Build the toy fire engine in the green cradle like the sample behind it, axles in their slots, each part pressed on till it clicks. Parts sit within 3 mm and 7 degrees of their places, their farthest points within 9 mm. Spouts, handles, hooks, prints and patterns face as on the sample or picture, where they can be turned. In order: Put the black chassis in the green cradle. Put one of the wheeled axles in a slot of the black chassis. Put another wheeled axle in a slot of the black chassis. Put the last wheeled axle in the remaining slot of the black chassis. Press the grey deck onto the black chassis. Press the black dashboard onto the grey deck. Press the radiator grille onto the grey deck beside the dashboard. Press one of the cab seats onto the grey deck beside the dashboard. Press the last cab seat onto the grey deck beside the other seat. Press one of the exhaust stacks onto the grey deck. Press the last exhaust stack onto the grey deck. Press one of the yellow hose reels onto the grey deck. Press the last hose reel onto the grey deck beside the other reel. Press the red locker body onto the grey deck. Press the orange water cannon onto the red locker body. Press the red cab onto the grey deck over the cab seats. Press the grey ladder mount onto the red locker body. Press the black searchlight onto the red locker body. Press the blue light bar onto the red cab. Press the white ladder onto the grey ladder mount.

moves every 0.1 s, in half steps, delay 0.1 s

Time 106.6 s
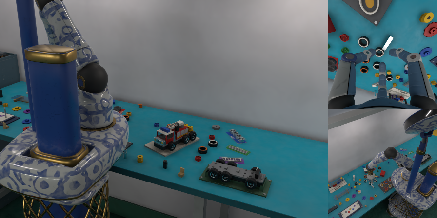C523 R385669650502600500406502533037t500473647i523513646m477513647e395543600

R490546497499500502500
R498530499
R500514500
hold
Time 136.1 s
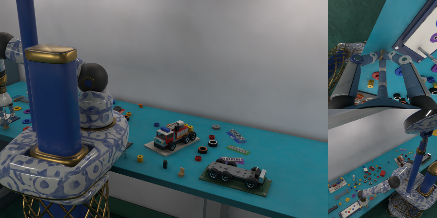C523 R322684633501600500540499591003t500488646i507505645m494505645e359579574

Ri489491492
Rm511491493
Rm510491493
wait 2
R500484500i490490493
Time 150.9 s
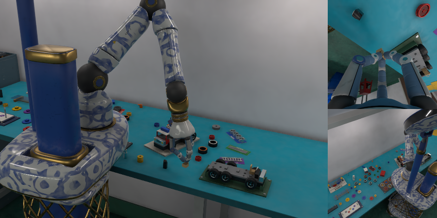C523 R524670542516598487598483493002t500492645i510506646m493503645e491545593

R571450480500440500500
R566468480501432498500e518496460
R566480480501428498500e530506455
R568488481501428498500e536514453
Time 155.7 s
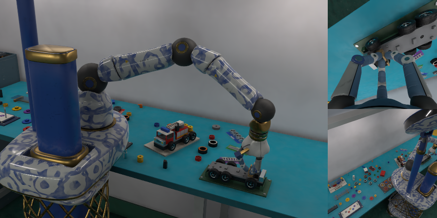C523 R580674528500598519484481597005t500491645i511509646m492503645e519576556

Rt500489502i508503501m491507502
Rt500491502i506502501
R500498500t500496501i502500501
R500490500i500499500
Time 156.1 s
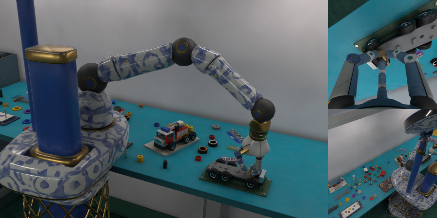C523 R580674528500598519484481597022t500481646i517511646m485509646e519576556

R500478500m498501501
R498466499
R498462499
R500468500
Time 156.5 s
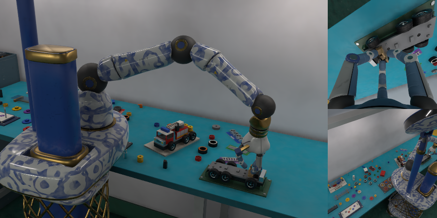C523 R580670528500598519484481597024t500480646i518510646m483510647e518574556

R500480500
R500488500
hold
hold
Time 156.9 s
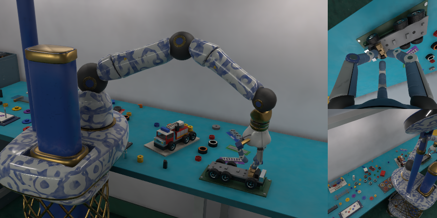C523 R580665528500598519484481597024t500480646i518510646m482510647e517571557

hold
B501503500
B505513500
B511527500
B516540500
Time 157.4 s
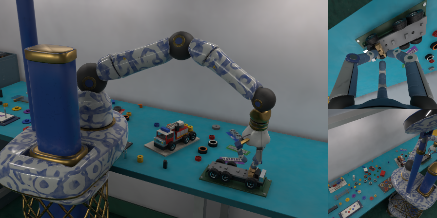C523 R579665529500598519484481597024t500480646i518510646m482510647e515571558

R498498503 B520549500
B522555500
B522556500
B521553500
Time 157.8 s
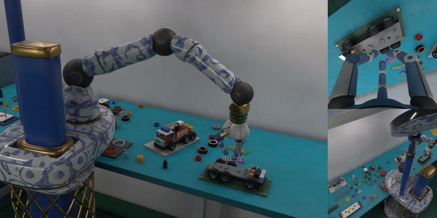C523 R563665543500598519484481597024t500480646i518510646m482510647e500571572

B518546500
B515536500
B509523500
B504510500
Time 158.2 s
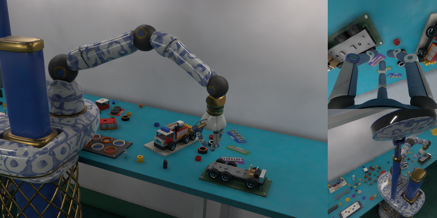C523 R546665557500598519484481597024t500480646i518510646m482510647e483571586

hold
hold
hold
hold
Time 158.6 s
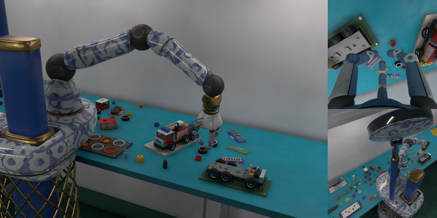C523 R544665559500598519484481597024t500480646i518510646m482510647e481571587

hold
R499486502t500503500i498498500m503498500
R497470505t500503499i496497499m505497498
R486454520t500511495i487492493m515491492
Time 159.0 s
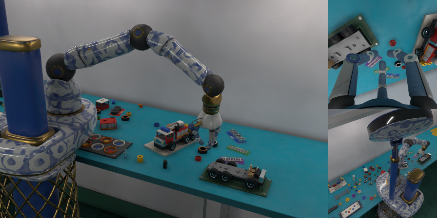C523 R544664559500598519484481597024t500481646i517510646m483510647e481571587

R473446540t500501500i498499500m503498499
R454456568500498500500t500507497i491495495m509495495
R441474593500496500500t500495503i505503504m493504504
R430488607499490502500e448436576
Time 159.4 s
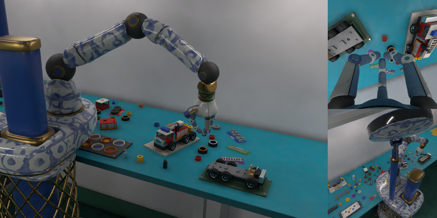C523 R539655567501598519484481597008t500486645i510506644m491505643e476560594

R427496608497486501500
R424500609497482501500t500498501
R424502609496476502500
R424500609495472502500
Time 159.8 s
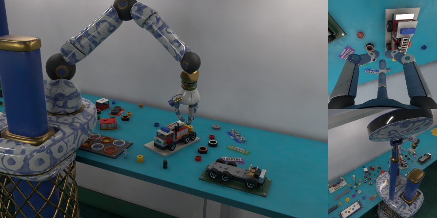C523 R524653589500598517475483595017t500483646i514508647m486508646e463546609

R423500608496472500500e436464549
R421500607496472500500
R422500605496470500500
R422500605497470498500
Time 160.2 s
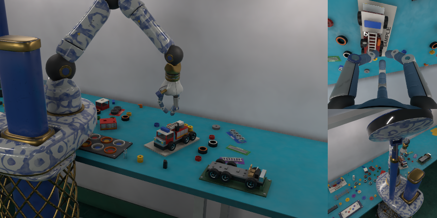C523 R508653611497599513456487589017t500483647i514508647m485508646e450538619

R421500602498472499500
R419500603498472499500
R419500601497472498500e440486528
R417500602497470498500
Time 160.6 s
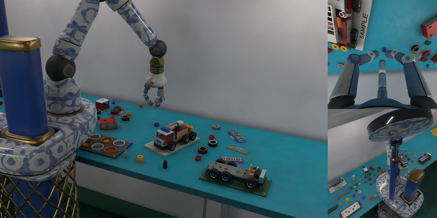C523 R491653633496599510438490578018t500483647i514508647m485508646e436532623

R415500601497470498500
R414500599497472498500
R414498599498472496500
R413498600499472497500e448502526
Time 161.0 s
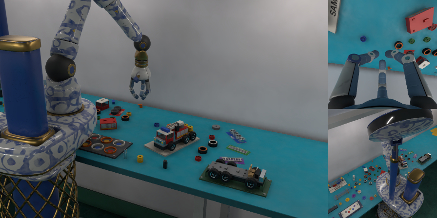C523 R474653654497600506423494563018t500483647i514508647m485508646e425530629

R413500598499472497500
R411500597498470496500
R409500596498470496500
R410500594499472497500
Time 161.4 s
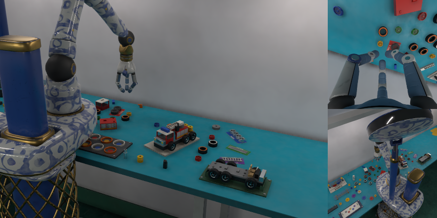C523 R455653675499600504411497546018t500483647i514508647m485508646e414531635

R410498594499472497500e454518532
R409498591500472496500e451520534
R407500592500472496500e452524532
R407500592502470497500e455528534
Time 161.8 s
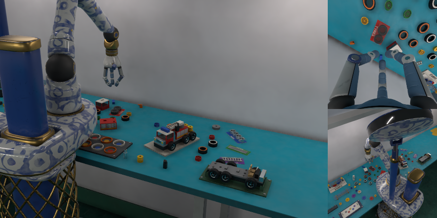C523 R436653695501600502404501527018t500483647i514508647m485508646e404535642

R408498590500470496500
R407498587500472496500
R404500588502472497500
R404502588502474497500
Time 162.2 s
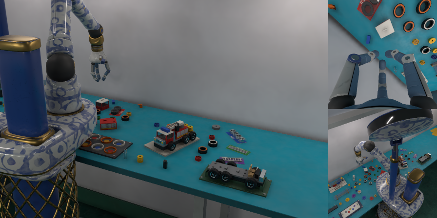C523 R417653714504600502400504506018t500483647i514508647m485508646e394542649

R406506585502476497500e458554538
R405520582501480498500e459566544
R409538579503484499500e464578547
R423554567503490499500
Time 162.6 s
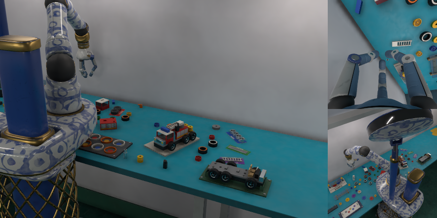C523 R396655732507600503401507488018t500483647i514508647m485508646e386554658

R440564553503494499500
R461566536
R479560520
R492544509
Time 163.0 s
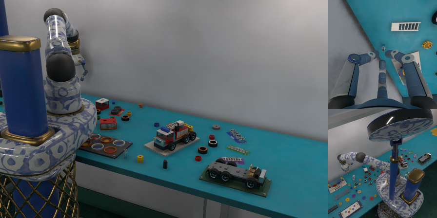C523 R383668743507600504402508482018t500483647i514508647m485508646e381571667

R498530503
R502516501
hold
hold
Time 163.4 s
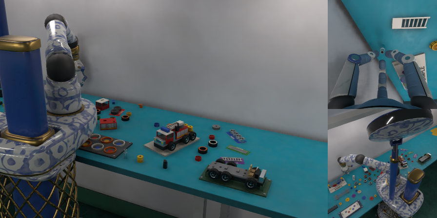C523 R381675745507600505402508483018t500483647i514508647m485508646e381576669

hold
hold
R500508500
R500518500
R501524498
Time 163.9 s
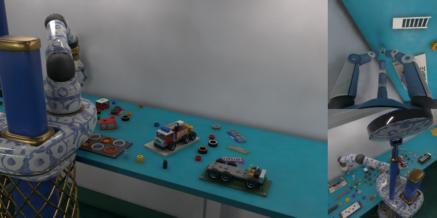C523 R382675745507600505402508483018t500483647i514508647m485508646e381576669

R501522498
R502516501
R502510501
R500506500
